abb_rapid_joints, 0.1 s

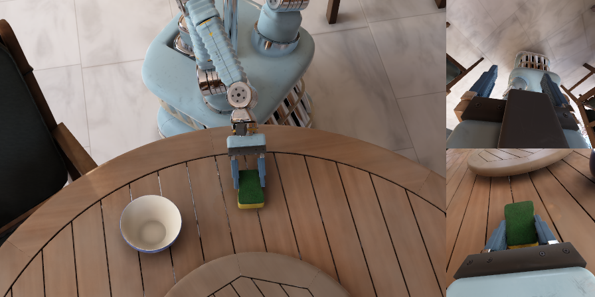R joints 51 -25 20 122 -72 21 -109, 392 -536 24, 57 -68 -46, -77 -64 0, 55. L joints -34 13 -13 58 -17 115 15, 425 203 129, 0 0 -100, 0 -100 0, 94. Torso joints 170. Camera 844 -1316 1686, -29 43 -86, 82 57 0
T_ROB_R: MoveAbsJ [50.7,-25.0,19.6,122.4,-72.2,20.5,-108.8], vmax, fine, tool0;
T_ROB_R: g_MoveTo 55.0;
T_ROB_L: MoveAbsJ [-33.9,13.2,-12.6,58.1,-17.5,115.5,14.8], vmax, fine, tool0;
T_ROB_L: g_MoveTo 94.0;
Set_torso [170.0];

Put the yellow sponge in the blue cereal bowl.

T_ROB_R: MoveAbsJ [45.5,-27.0,8.7,123.1,-67.0,17.1,-119.2], vmax, fine, tool0;
T_ROB_R: g_MoveTo 52.6;
